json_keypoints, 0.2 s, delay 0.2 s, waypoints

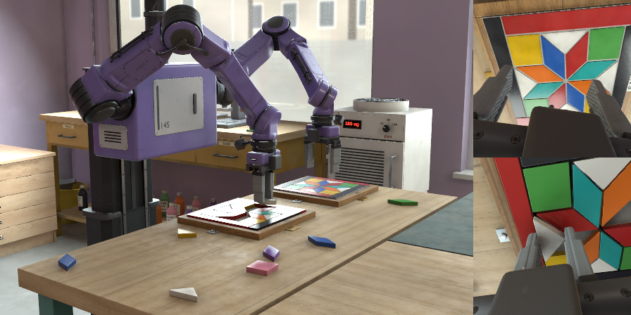R 358 69 51, 0 -1 -100, 3 -100 1, 31. L 377 346 92, 0 0 -100, -96 27 0, 94. Base. Camera 1298 -1292 445, -59 79 -17, 80 60 -1
{"right": {"points": [358.4, 69.9, 171.3, 357.2, 94.8, 51.1, 358.9, 43.5, 51.4]}, "left": {"points": [377.2, 345.9, 211.7, 321.9, 361.4, 91.9, 431.6, 330.3, 91.5]}, "base": [0.0, 0.0, 0.000]}

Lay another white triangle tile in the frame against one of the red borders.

{"right": {"points": [354.7, 73.0, 168.7, 354.2, 95.9, 48.6, 353.9, 49.2, 48.8]}, "left": {"points": [377.3, 345.7, 211.7, 322.3, 361.3, 91.8, 431.7, 329.4, 91.6]}, "base": [0.6, 0.0, 0.000]}
